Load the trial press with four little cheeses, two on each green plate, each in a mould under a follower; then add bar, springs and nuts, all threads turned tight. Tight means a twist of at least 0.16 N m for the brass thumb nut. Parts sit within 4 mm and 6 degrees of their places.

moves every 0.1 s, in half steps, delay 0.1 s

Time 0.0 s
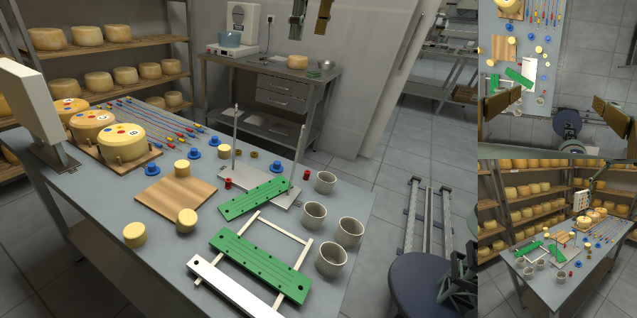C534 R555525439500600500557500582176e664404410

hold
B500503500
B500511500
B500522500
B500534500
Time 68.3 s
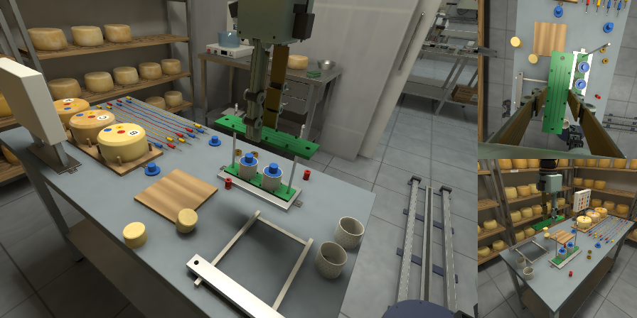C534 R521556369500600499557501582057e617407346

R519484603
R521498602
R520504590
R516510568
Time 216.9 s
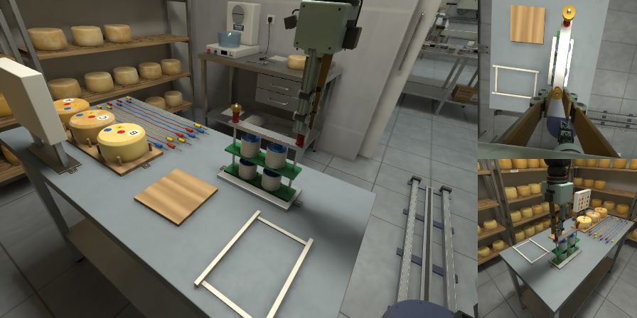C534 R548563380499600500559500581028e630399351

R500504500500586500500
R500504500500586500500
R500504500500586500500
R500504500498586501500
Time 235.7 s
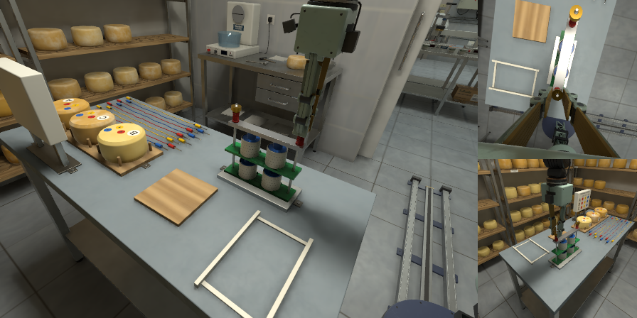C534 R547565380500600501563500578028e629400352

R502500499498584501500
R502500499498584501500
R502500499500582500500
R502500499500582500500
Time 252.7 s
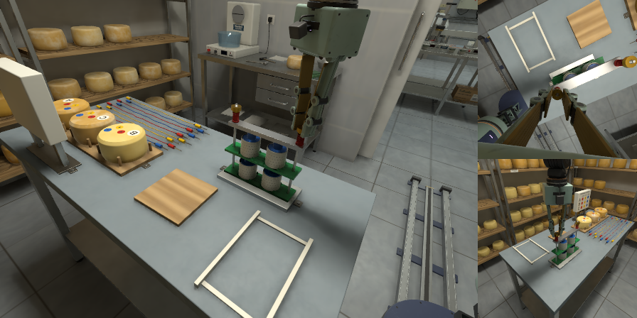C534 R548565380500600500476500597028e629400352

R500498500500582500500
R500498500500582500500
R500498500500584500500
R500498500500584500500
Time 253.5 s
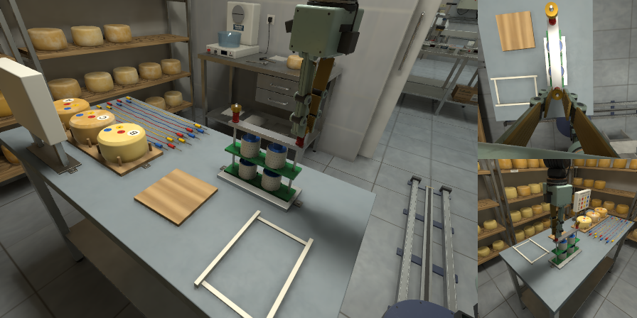C534 R548565380500600500582500557028e629400352

R500498500501582502500
R500498500500584500500
R500498500500584500500
R500498500500582500500
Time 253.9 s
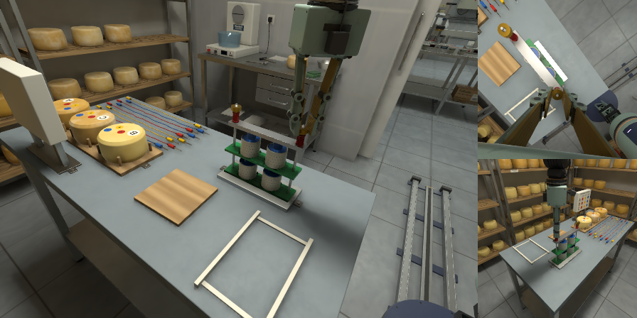C534 R548565380500600500600500508028e629400352

R500498500501582502500
R500498500500582500500
R500498500500582500500
R500498500501582502500
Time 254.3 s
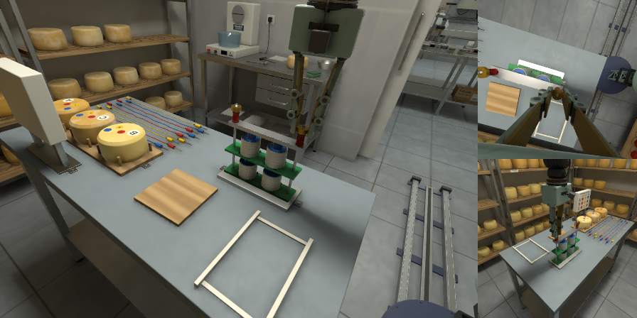C534 R548565380500600500586500450028e629400352

R502498499501582502500
R500498500500582500500
R500498500500584500500
R500498500500582500500
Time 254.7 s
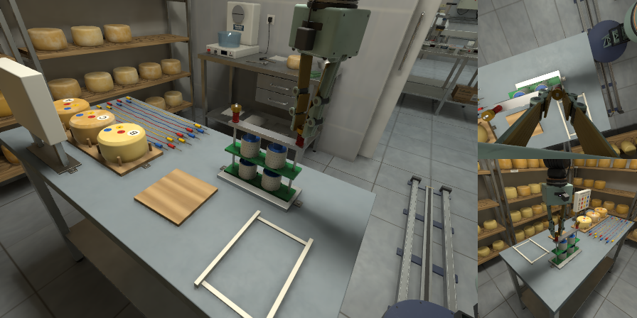C534 R548565380500600500543500410028e629400352

R502498499501578502510
R500498500500554500500
hold
hold
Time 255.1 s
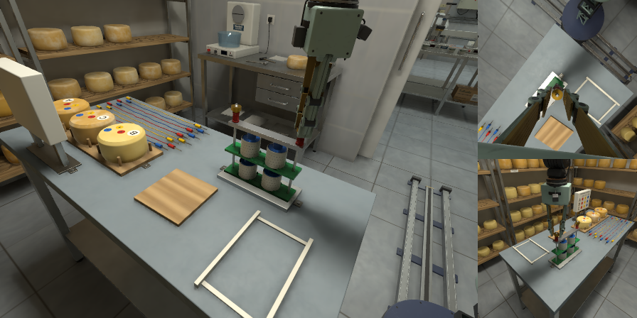C534 R548565380500600500490500400038e629400352

R502500499500496500500
R502500499500474500500
R500500500500446500500
R500500500500430500500
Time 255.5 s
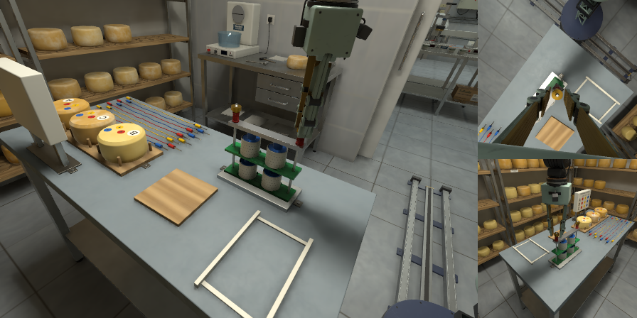C534 R548565380500600500503500400038e629400352

R500500500500432500500
R500500500500456500500
R500500500500482500500
hold
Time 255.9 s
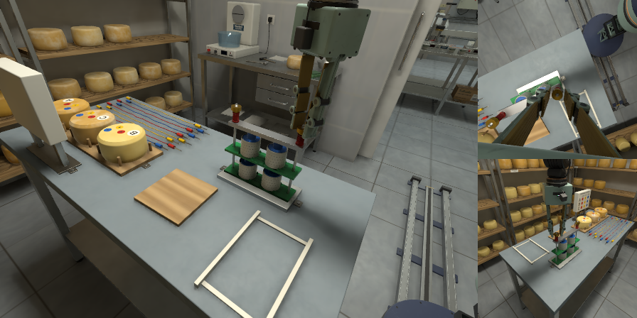C534 R548565380500600500541500409038e629400352

R500500500500500500484
hold
hold
hold
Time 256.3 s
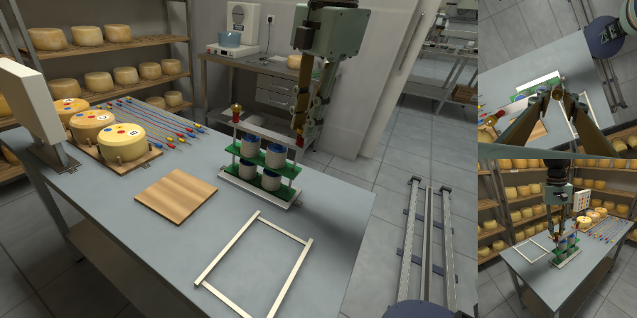C534 R548565380500600500542500409029e629400352

hold
hold
R500500500500516500500
R500500500500530500500
R500500500500536500500
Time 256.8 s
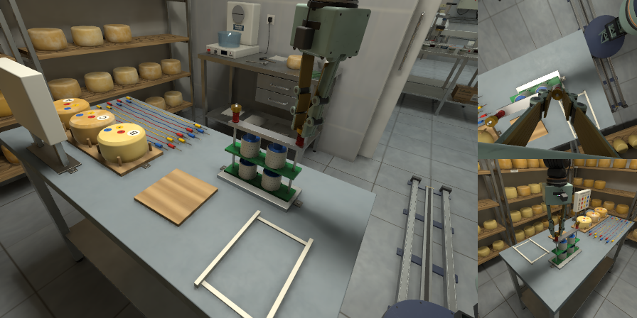C534 R548565380500600500539500408029e629400352

R500498500500534500500
R500498500500522500500
hold
hold
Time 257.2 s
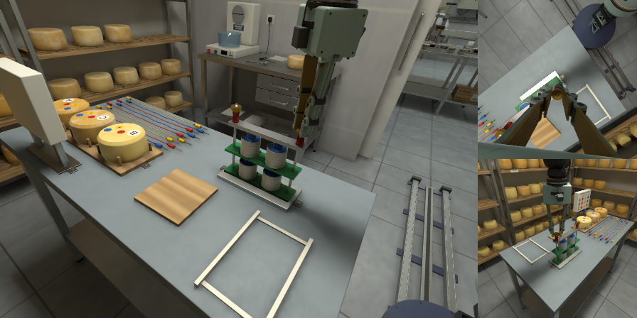C534 R548565380500600500517500402029e629400352

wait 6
R500496500500502500510
R500496500500502500509
hold
hold
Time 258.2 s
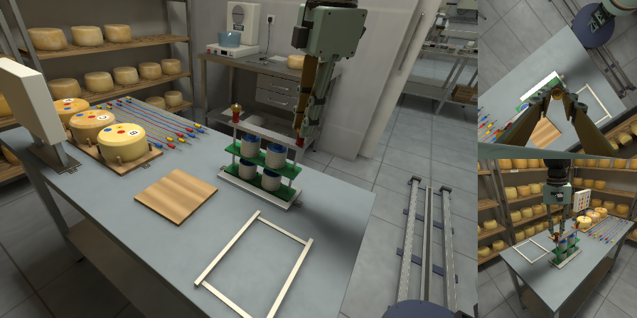C534 R548564380500600500517500401038e630400352

hold
R500502500
R500502500500482500500
R500500500500448500500
R500500500500432500500
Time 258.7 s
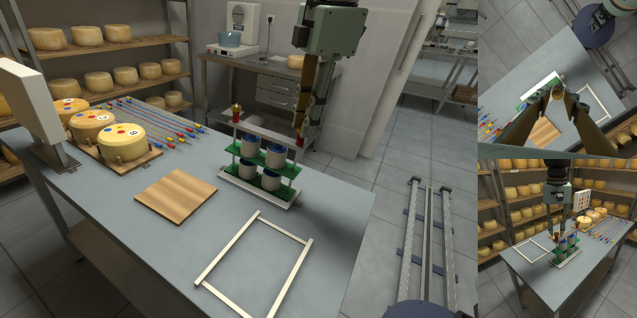C534 R548565380500600500526500403038e629400352

R500500500500454500500
hold
hold
R500500500500502500484
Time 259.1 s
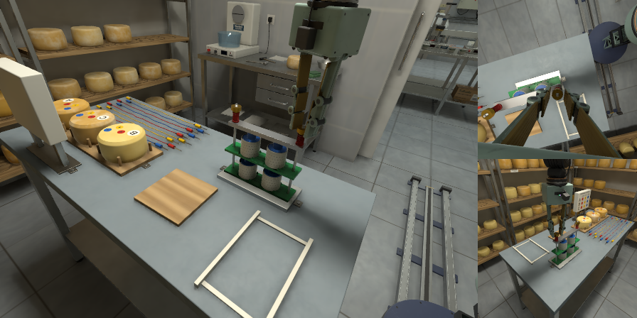C534 R548565380500600500551500414038e629400352

R500500500
hold
hold
hold
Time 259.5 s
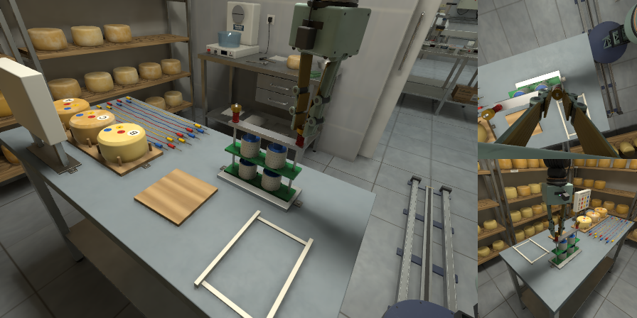C534 R548565380500600500551500414029e629400352

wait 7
R500502500500508500500
R500502500500516500500
R500502500500522500500
R500502500500522500500
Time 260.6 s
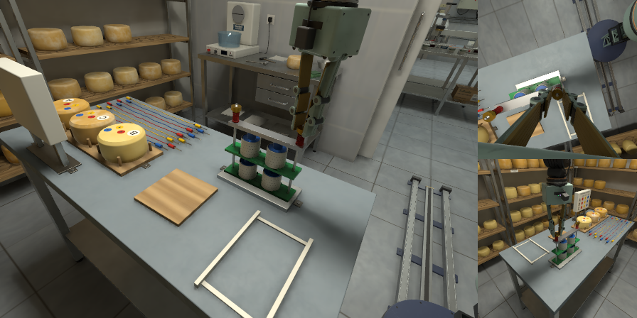C534 R548565380500600500547500411028e629400352

R500502500500516500500
R500502500500508500504
hold
hold
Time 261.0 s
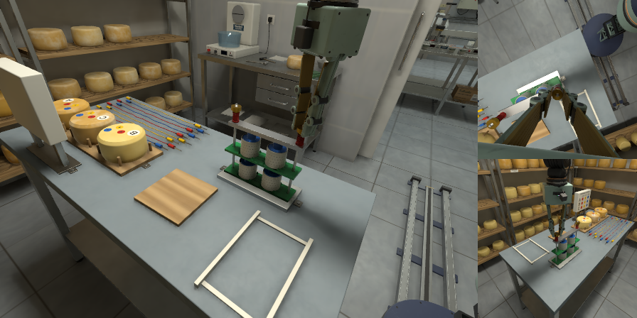C534 R548565380500600500538500407028e629400352

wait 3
R500500500500512500500
R500500500500522500500
hold
R498500501500508500500
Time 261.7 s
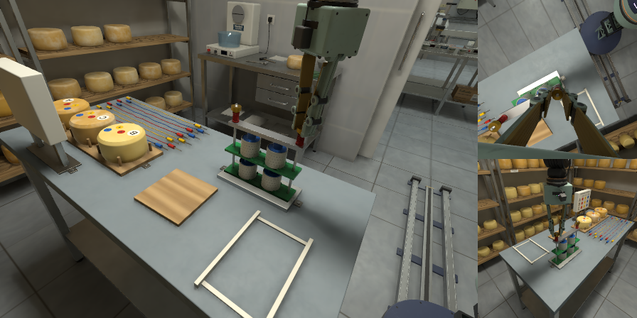C534 R548565380500600500529500404029e629400352

hold
hold
hold
R500500500501500502513
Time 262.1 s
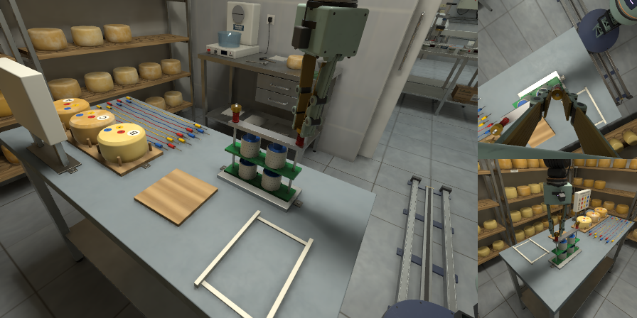C534 R548565380501600500528500404029e629400352

hold
hold
hold
R500500500
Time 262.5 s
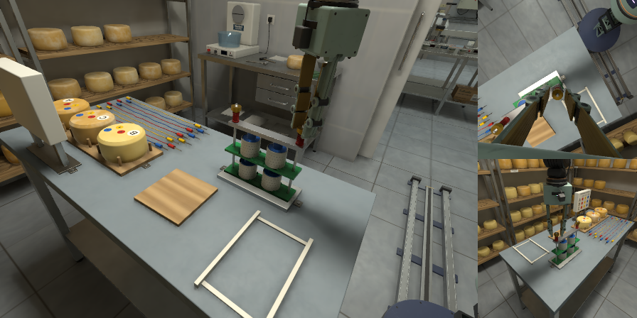C534 R548565380500600501528501404042e630400352

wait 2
R500494500
R500484500
R500466500
R500450500
R500432500
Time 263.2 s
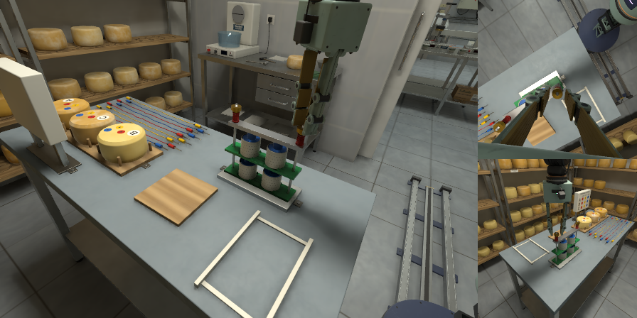C534 R548561380500600501528501404042e632398351

R500420500
R500416500
R502424499
R500448500
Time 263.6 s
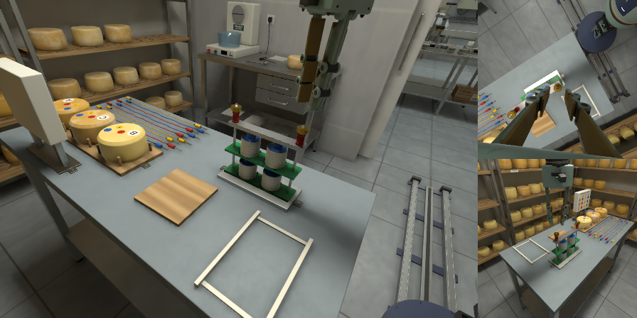C534 R548545380499600501528501404042e640393348

R500468500
R498486501
hold
hold
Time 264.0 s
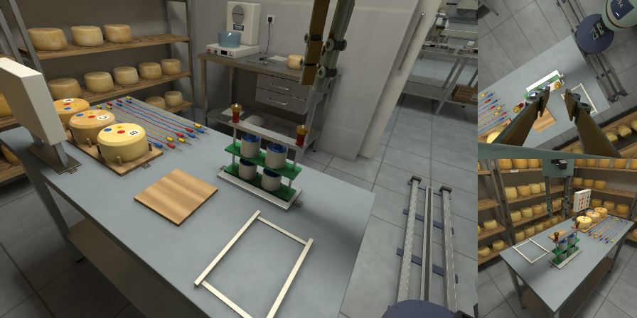C534 R548537380500600501528501404042e644391347

hold
hold
hold
hold
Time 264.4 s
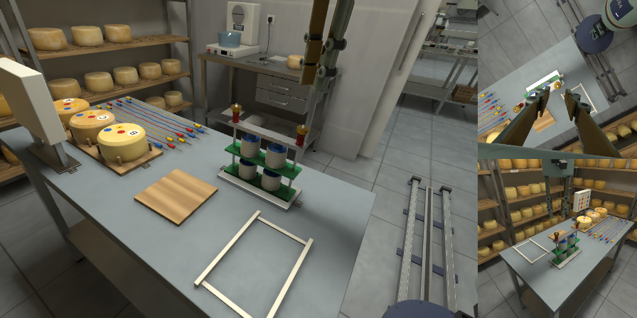C534 R548537380500600501528501404042e644392347

hold
hold
hold
hold
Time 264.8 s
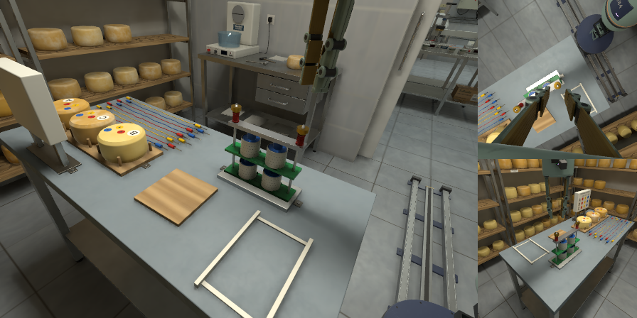C534 R548537380500600500528501404042e644392347

hold
hold
hold
hold
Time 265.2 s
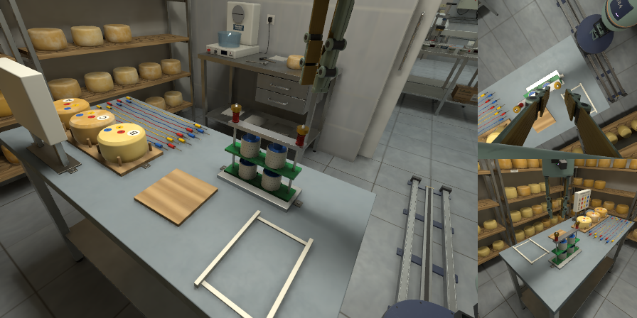C534 R548537380500600500528501404042e644392347

done
